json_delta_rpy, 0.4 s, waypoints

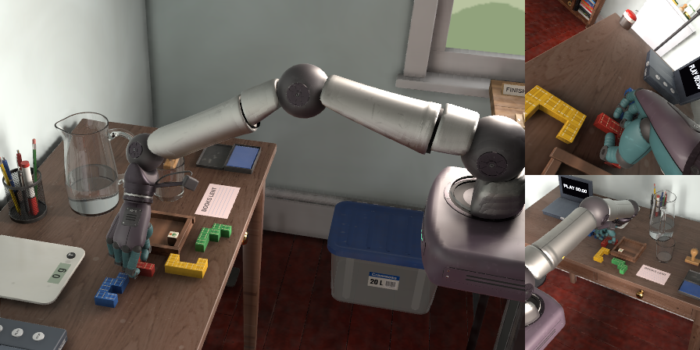R 695 119 10, 0 0 -100, -5 100 0, 15, tips 17 26 106, 17 68 107, 6 43 74, -10 40 66, -21 39 60. Camera 192 1134 977, 20 -81 -55, -97 -26 3

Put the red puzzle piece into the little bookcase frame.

{"arm": {"position": {"x": 0.0, "y": 0.0, "z": -2.0}, "rotation": {"roll": 0.2, "pitch": 0.3, "yaw": 0.0}, "grip": 0.11, "thumb": {"thumb_x": 1.0, "thumb_y": 5.0, "thumb_z": 0.0}, "index": {"index_x": 1.0, "index_y": -5.0, "index_z": 0.0}, "middle": {"middle_x": 0.0, "middle_y": 0.1, "middle_z": 0.4}, "ring": {"ring_x": -0.5, "ring_y": -0.1, "ring_z": -0.1}, "little": {"little_x": 0.7, "little_y": -0.2, "little_z": -0.1}}}
